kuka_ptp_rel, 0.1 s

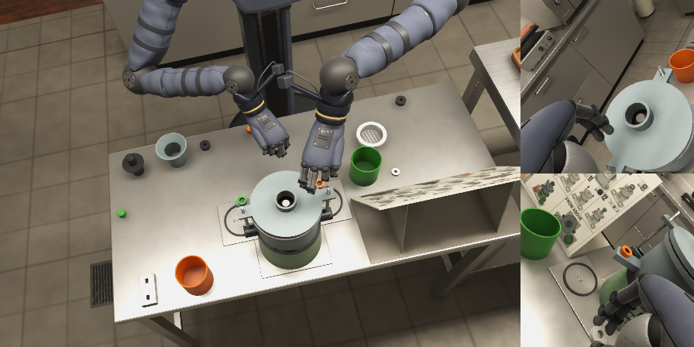R joints 10 38 -36 130 19 -78 32, 413 -137 151, 0 0 -100, 94 33 0, 13, tips 15 26 124, 24 55 126, 6 53 125, -10 41 58, -21 40 52. L joints 86 9 -87 80 64 -62 37, 590 -106 309, 0 0 -100, -78 62 0, 56, tips 15 -11 125, 24 -82 125, 6 -82 125, -10 -40 66, -22 -39 59. Torso joints 778. Base. Camera 1023 -286 1178, -47 7 -88, 32 94 -9

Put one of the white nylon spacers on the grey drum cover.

R: PTP_REL {A1 2.56, A2 0.88, A3 2.30, A4 0.13, A5 3.64, A6 -2.08, A7 -0.37}
R: GRIP(0.0)
L: PTP_REL {A1 -0.53, A2 3.84, A3 -0.49, A4 3.80, A5 -0.45, A6 0.62, A7 0.26}
